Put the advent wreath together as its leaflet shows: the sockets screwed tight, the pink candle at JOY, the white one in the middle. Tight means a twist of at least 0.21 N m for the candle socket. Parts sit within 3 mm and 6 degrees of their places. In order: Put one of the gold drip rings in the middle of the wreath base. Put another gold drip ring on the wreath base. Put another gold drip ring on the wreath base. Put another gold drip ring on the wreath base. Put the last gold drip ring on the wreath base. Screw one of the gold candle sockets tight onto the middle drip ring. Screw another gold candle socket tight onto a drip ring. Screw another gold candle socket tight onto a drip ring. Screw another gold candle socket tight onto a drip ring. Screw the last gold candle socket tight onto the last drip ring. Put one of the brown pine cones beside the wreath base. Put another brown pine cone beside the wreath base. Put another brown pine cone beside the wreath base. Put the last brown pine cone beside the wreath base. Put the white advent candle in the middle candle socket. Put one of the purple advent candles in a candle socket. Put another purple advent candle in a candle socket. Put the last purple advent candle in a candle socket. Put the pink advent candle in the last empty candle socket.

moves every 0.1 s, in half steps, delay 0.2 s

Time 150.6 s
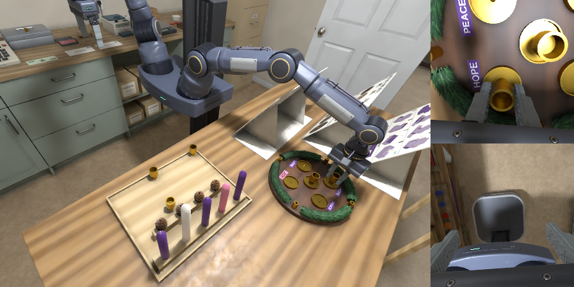C544 R395579454500600500429500570110e401510532 L618649366500600500448500585028e561569415

L501500506500600500500
L503500503500564500500
hold
hold
hold
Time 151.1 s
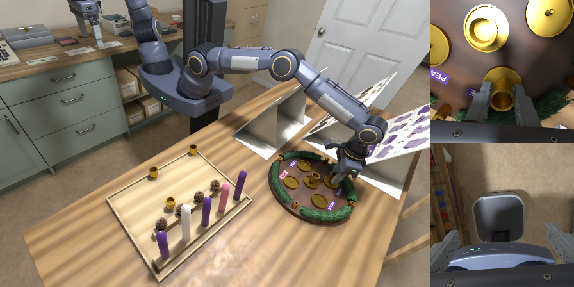C544 R395579454500600500429500570110e401510532 L618649367500600500531500595028e562570417

L503498503500500498510
L503498503500500498508
hold
hold
L501500504498498500500
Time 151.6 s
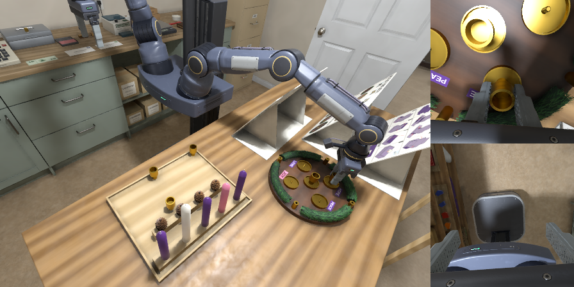C544 R395579454500600500429500570110e401510532 L618649367500600500533500594028e562569417

hold
L499498502500476500500
L498496500500434500500
L498498500500404500500
L499498502500394500500
